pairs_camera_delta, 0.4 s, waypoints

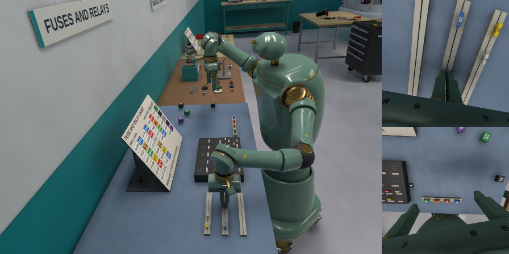R 109 -226 1450, 8 87 48, -17 -46 87, 110. L 124 281 1008, 7 88 48, -99 1 12, 4. Base. Camera 765, -8 -87 -48

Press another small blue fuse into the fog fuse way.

R: position x=+0 y=+0 z=+0 | L: position x=-1 y=-39 z=-12 grip=-4
